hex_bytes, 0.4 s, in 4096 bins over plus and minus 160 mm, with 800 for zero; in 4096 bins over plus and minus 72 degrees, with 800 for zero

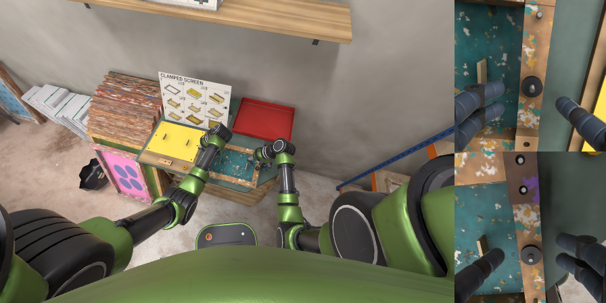R 168 856 371, -1 100 0, 96 1 -27, 52, tips 0 -35 146, 12 34 146, -12 34 146. L -93 855 444, 0 100 0, -96 0 27, 52, tips 0 35 146, 12 -34 147, -12 -34 146. Base. Head -5 62. Camera 911, 0 88 47, 100 0 0

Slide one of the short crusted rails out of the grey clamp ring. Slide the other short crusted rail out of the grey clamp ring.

7FC7FA80A80080080095F8008008008008008008008008007FF7FA80A800800800970800800800800800800800800800800800800800800
